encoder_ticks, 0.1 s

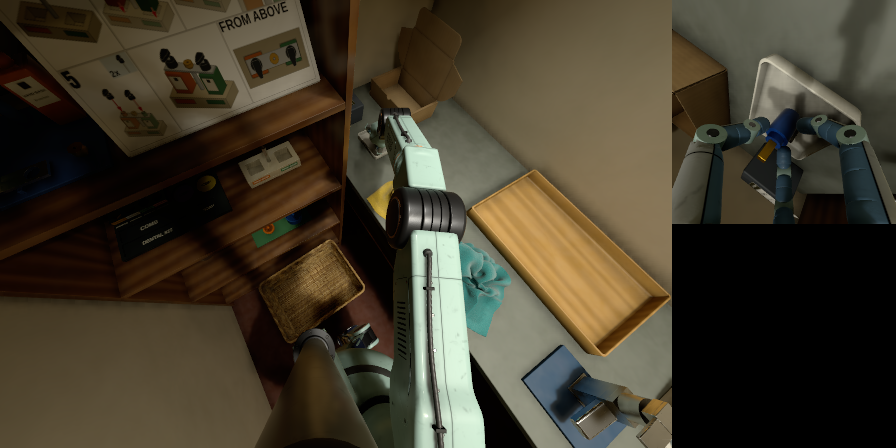R joints -58 76 37 -7 30 -118, 423 719 863, 28 48 -83, -96 8 -28, 35, tips 0 -27 145, 22 12 144, -22 13 145. Torso joints 304. Base. Head 62 69. Camera -3 260 1530, 17 32 -93, 88 -47 0
1387,2908,2473,1971,2393,705,35,0,-27,145,22,12,144,-22,13,145,304,0,0,2048,2753,2831

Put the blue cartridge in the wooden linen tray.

1388,2953,2399,1977,2418,698,46,0,-31,147,27,15,147,-27,15,147,304,0,0,2048,2753,2831
